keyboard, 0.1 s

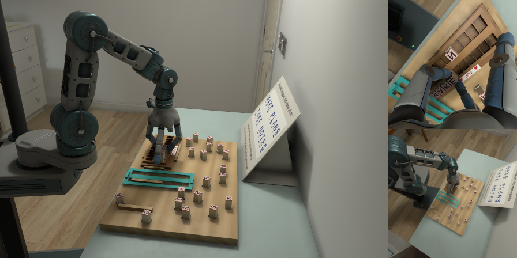R -89 568 1028, 0 100 0, 99 0 -12, 20, tips 0 -20 157, 120 0 142, 0 20 157, -120 0 142. Base. Camera 635, 1 43 90, 100 -3 0

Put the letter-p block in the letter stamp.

> r2 z2 index 1 0 -2 ring -2 0 -1
